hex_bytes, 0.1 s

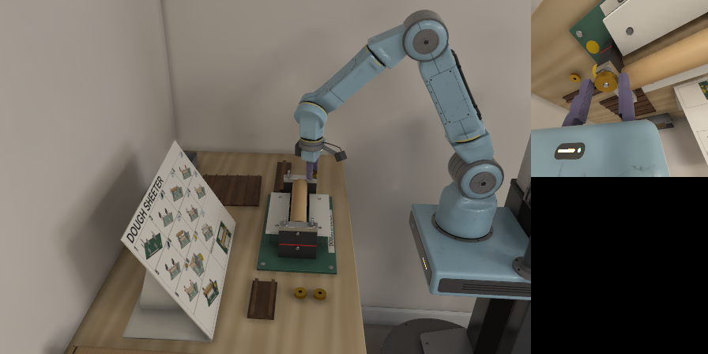R 123 657 1149, 1 100 0, -38 1 -92, 38. Base. Camera 783, 0 50 87, 100 1 0

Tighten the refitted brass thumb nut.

82C7FB8017FA80954778B800800800
